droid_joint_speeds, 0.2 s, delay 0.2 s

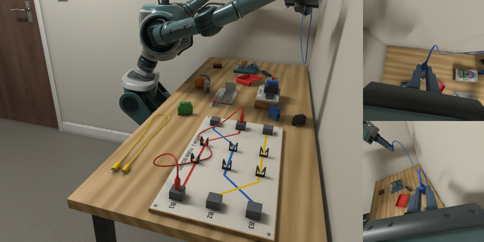R joints 112 45 -82 45 -43 85 -54, 610 -292 372, 36 78 -51, 91 -42 -1, 12. L joints 130 11 -105 53 -68 83 23, 607 68 369, 47 -12 -88, -29 -96 -3, 13. Torso joints 278. Base. Camera 327 -1505 498, -12 88 -45, 99 14 1

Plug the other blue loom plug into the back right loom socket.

[0.00, 0.01, 0.00, 0.01, 0.00, 0.00, 0.00, 1.00, 0.00, 0.00, 0.00, 0.01, 0.00, 0.00, 0.00, 1.00, 0.000, -0.012, -0.084, -0.02]
